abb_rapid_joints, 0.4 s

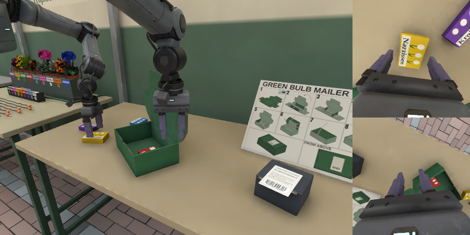R joints 96 37 -117 88 -67 5 69, 528 -259 188, 0 0 -100, -95 32 0, 40. L joints 71 38 -117 118 -60 -31 142, 282 175 53, 0 0 -100, 39 92 0, 92. Torso joints 528. Base. Camera 374 -795 458, 28 89 -37, 95 -31 -3
T_ROB_R: MoveAbsJ [95.6,37.0,-117.3,87.8,-66.6,5.5,69.4], vmax, fine, tool0;
T_ROB_R: g_MoveTo 40.0;
T_ROB_L: MoveAbsJ [70.7,38.5,-117.4,118.1,-60.5,-31.2,142.2], vmax, fine, tool0;
T_ROB_L: g_MoveTo 92.1;
Set_torso [528.5];
Set_base [0.0,0.0,0.0];

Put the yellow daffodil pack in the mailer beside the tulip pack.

T_ROB_L: MoveAbsJ [66.6,37.7,-118.5,112.8,-55.4,-32.8,136.1], vmax, fine, tool0;
